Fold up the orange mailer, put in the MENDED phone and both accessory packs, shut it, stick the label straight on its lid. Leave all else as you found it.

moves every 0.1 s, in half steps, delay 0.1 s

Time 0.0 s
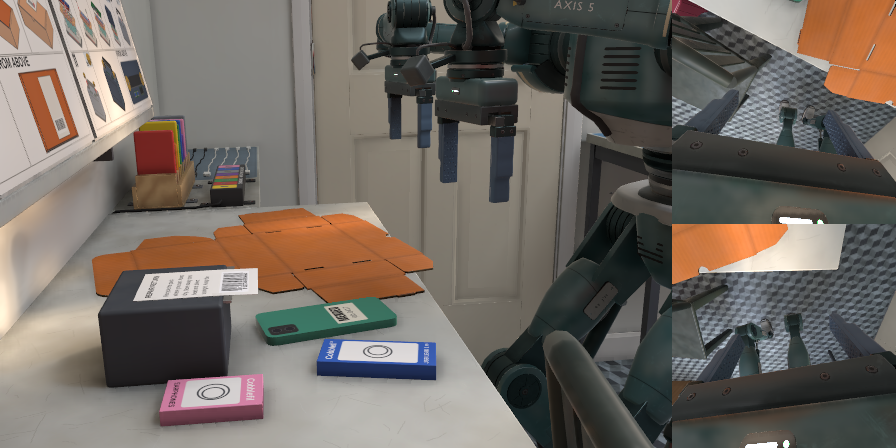C515 R533545550500600499468500595110e534500626 L540545451500600500469500595110e607501420

hold
R500496500 L500494500
R500482500e500482500 L500482500e500482500
R500466500e500464500 L500466500e500466500
R500452500e500454500 L500452500e500454500
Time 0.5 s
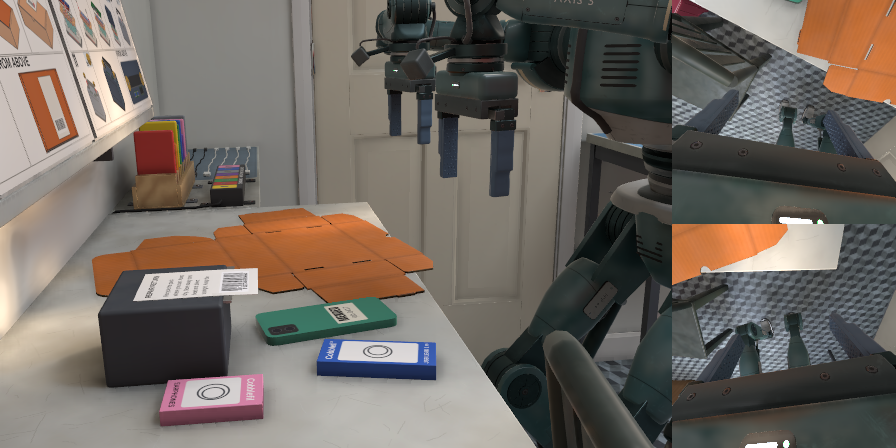C515 R533543550500600499468500595110e534499625 L540542451500600500469500595110e607500420

R500448500e500454500 L500448500e500454500
R500450500e500454500 L500450500e500454500
R500454500e500456500 L500456500e500456500
R500458500e500458500 L500458500e500458500
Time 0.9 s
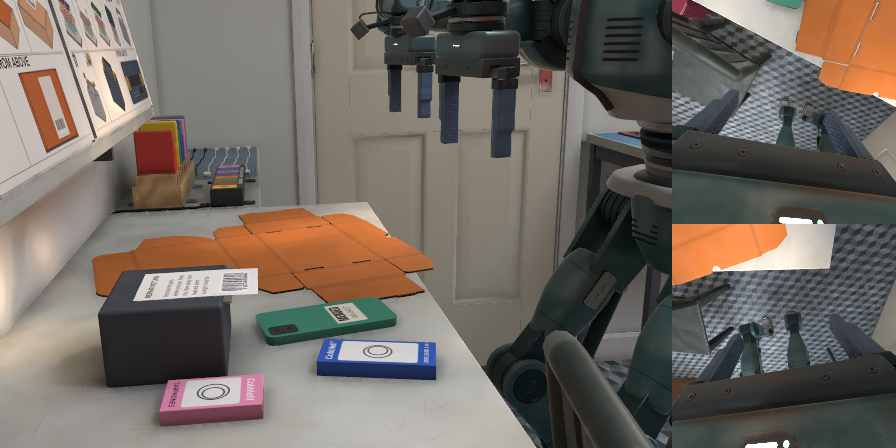C515 R533531550500600499468500595110e534486625 L540530451500600500469500595110e607488420

R500460500e500458500 L500460500e500458500
R500468500e500460500 L500468500e500460500
R500482500e499474502 L500482500e503474499
L500496500
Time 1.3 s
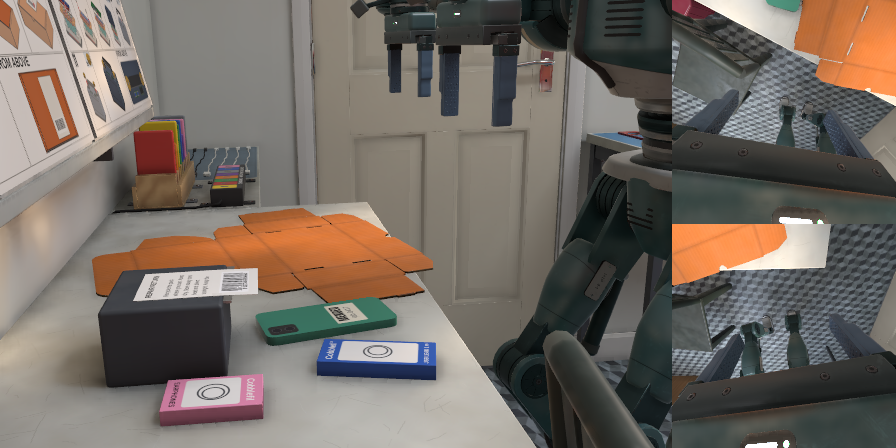C515 R533524550500600499468500595110e534480625 L540524451500600500469500595110e607481420

hold
hold
hold
hold
B505502497
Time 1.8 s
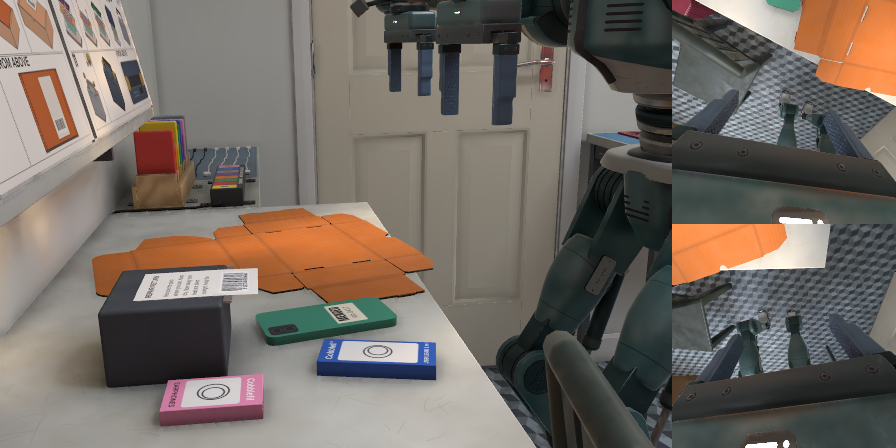C515 R533524550500600499468500595110e534479626 L540524451500600500469500595110e607480419

B517507490
B532512481
B544517474
B551519471
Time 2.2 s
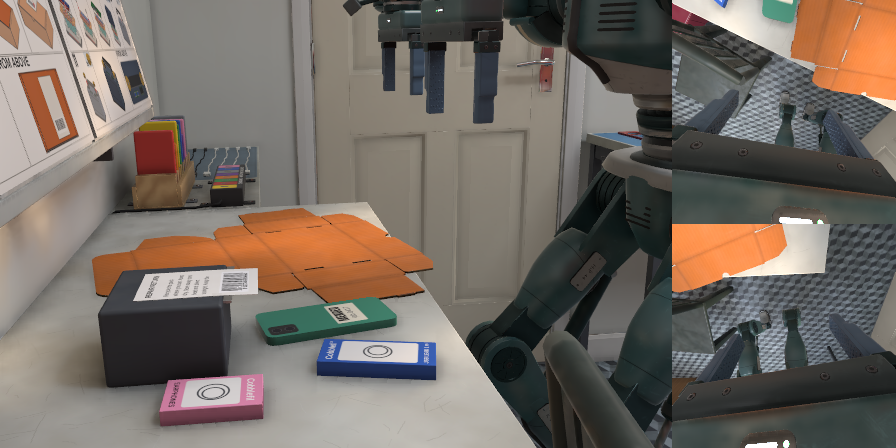C515 R528524549499600499471501596110e531479624 L532523450499600500472500596110e598480416

B552520470
B547518473
B536514478
B522508486
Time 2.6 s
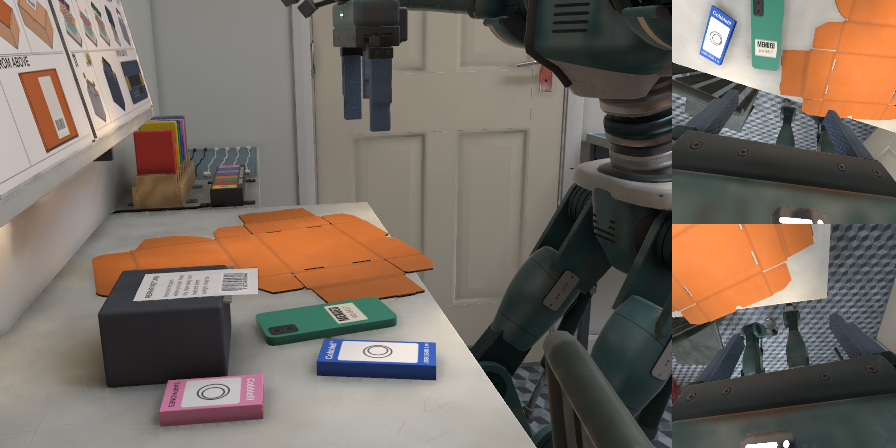C515 R509524544500600500479500598110e520479619 L505524445500600500480500598110e569480406

hold
hold
hold
hold
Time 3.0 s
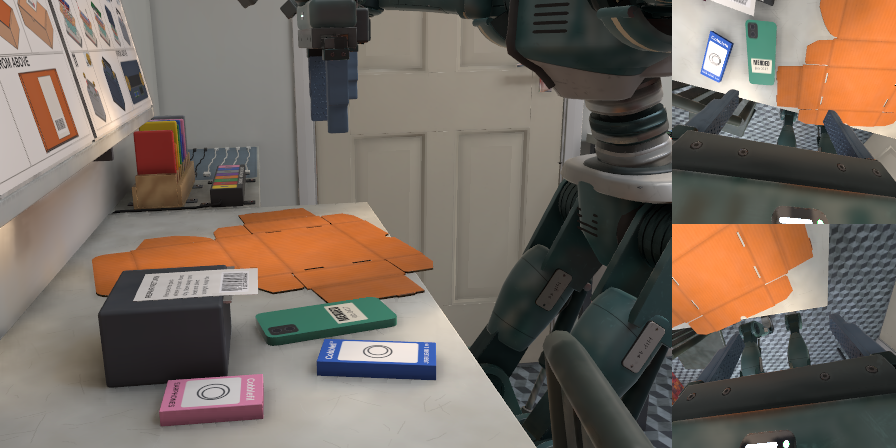C515 R505524543500600499482500598110e517479618 L498524444500600500483500598110e561480404

hold
hold
hold
R491510505495514497460 L500514518502508505490
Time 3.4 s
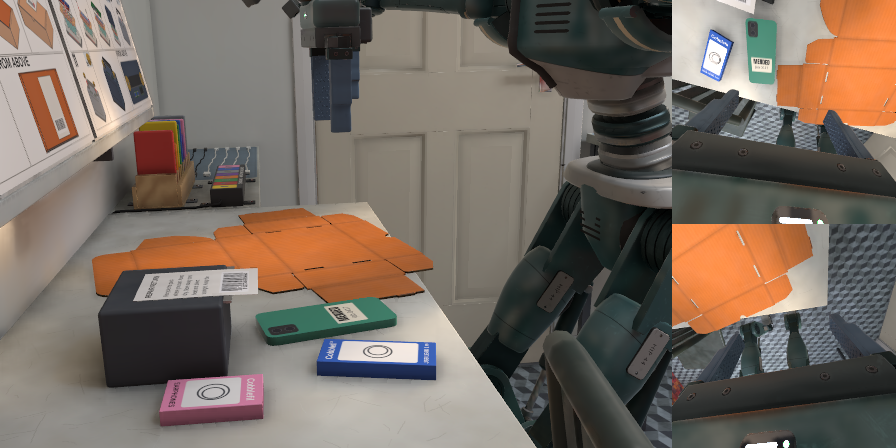C515 R505524543500600499482500598110e517479618 L499524445500600500483500598110e561480404

R481518511489528495460 L499528538504516511500
R478522514486534493460 L501534547505520513500
R479522512486534493460 L502532546505520513500
R479522512486534493460 L501532543505518513500
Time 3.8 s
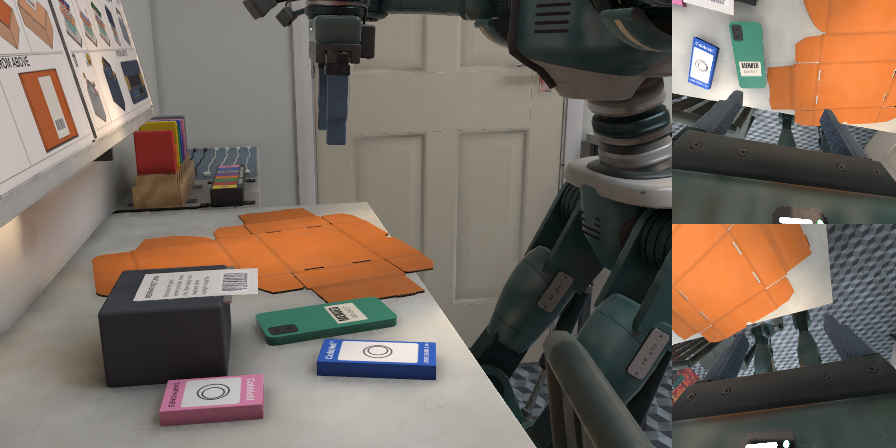C515 R502527545503600493498507600092e519481622 L499529451494600502492497600100e561483403

R479522512486534493460 L500532545505518513500
R479522512487534491460 L500534545505520513500
R480522513487534491460 L500534545505520513500
R479522512487534494460 L500534545505518513500
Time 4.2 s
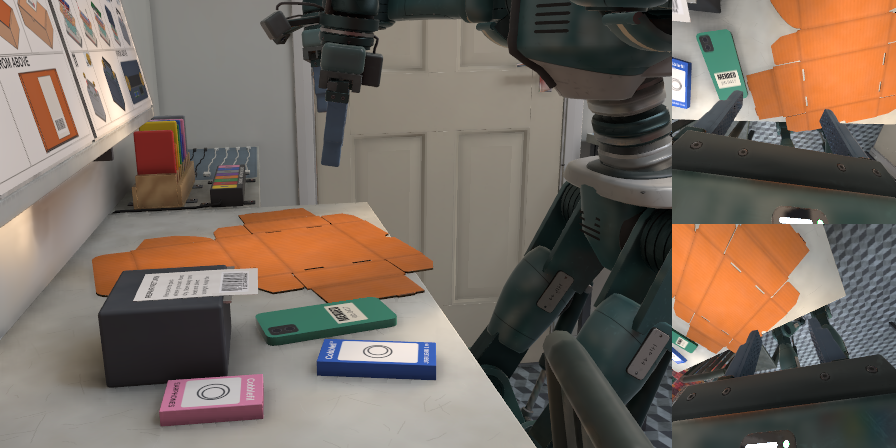C515 R497532547506598481524517596056e523486627 L499536460484599507507494600100e560487404

R478522514487534494460 L502532546505518513500
R478522514486534493462 L500532545505520512500e496514503
R479520512486532493500 L500532545505520512500e492512507
R479522512487532494500 L500532545505520513500
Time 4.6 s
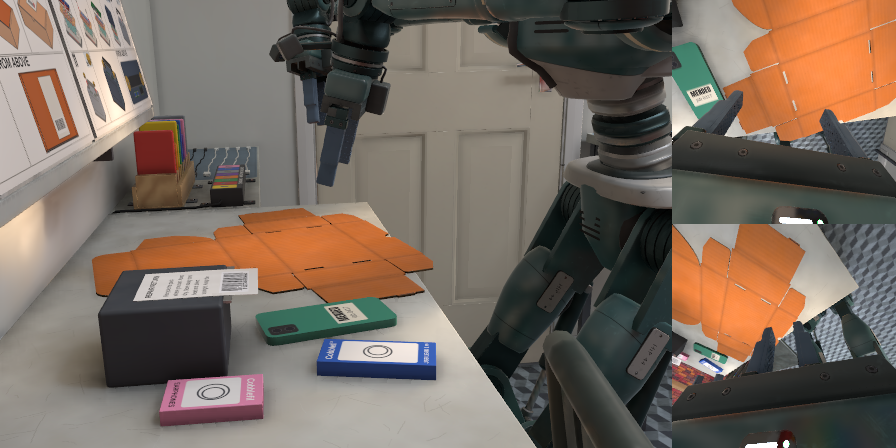C515 R493536550505595470548524584020e527489632 L499543470476596513521492597100e559490405

R479522512487534494500 L500532545505518513500
R479522512486534493500 L502532546505518513500
R479520512486534493500 L502532546505518513500
R479520512487534494500 L500534545505520513500
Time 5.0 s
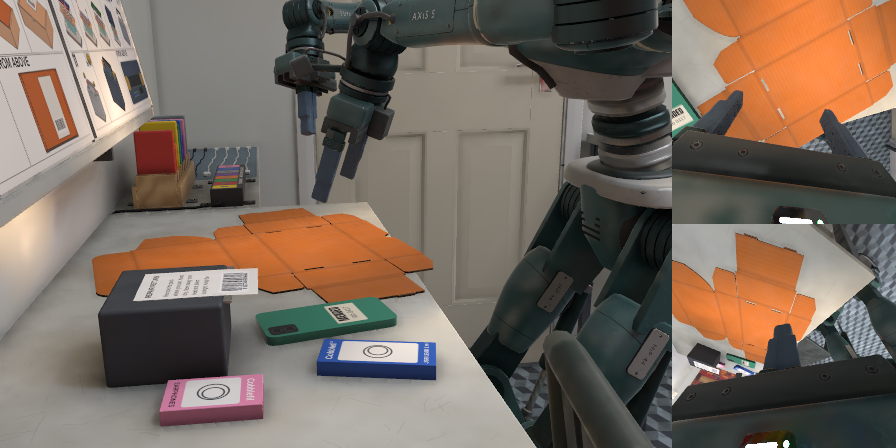C515 R488541552502592460568528567000e531492636 L499550480469593519536492593100e557495407

R479522512487534494500 L501534543505520513500
R477524511487532491500 L501532543505518513500
R475526510487530489500 L500532545505520513500
R468530506487528485500e497508496 L500532545505520513500
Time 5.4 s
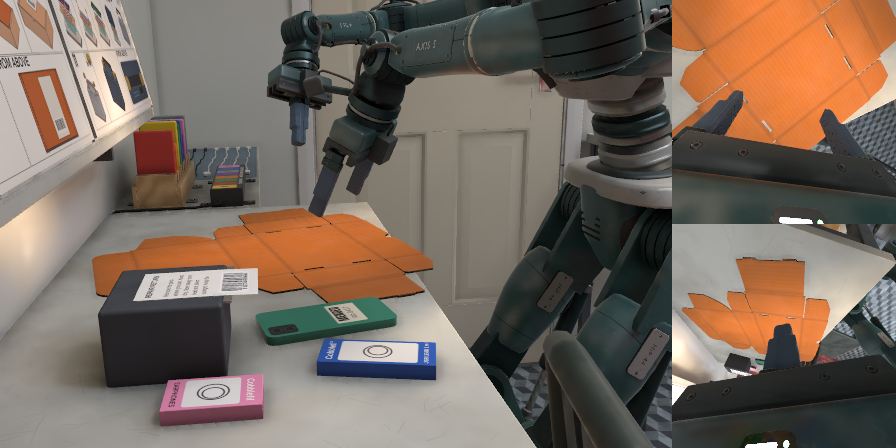C515 R483546554496587452584529545000e534494639 L499557489464589527549494587100e556500409

R462534501490524479500 L501534543505518513500
R456538494490520475500 L500534545505518513500
R453542492490516471500 L500532545505520512500
R448544492489514468500 L500532545505520512500e491522518
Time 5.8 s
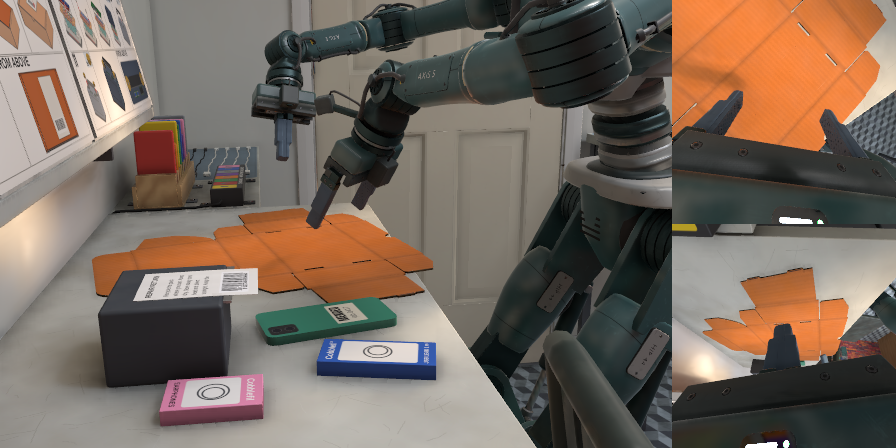C515 R474554554501583444595516525000e529499633 L499565500459584536563497578100e553508414

R449542490490512471500 L500530540505518513500e492518516
R468526493495508482500 L501520525e497516510
R488508496498504495500 L502506510501504503500e501508503
Le501500498
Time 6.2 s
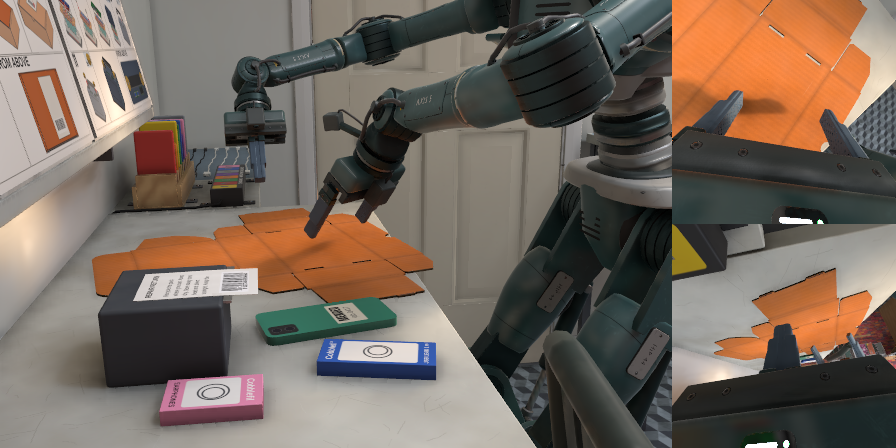C515 R465561552512579440598499518000e523503624 L499570507458580542571500571100e552511416

hold
R499500502 L498504499
L496518500
L495530502
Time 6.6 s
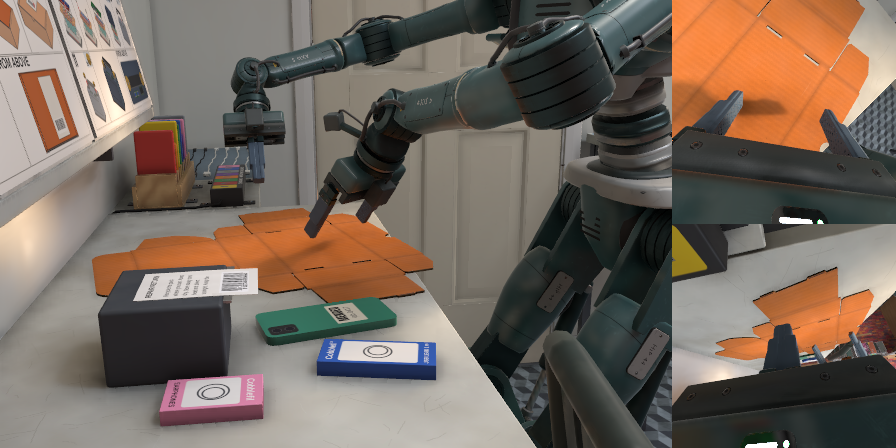C515 R465561552511579439598500518000e523503624 L499570507458580543571500570100e552511416

L497530501
L497518501503500499500
L500514500
L502514501
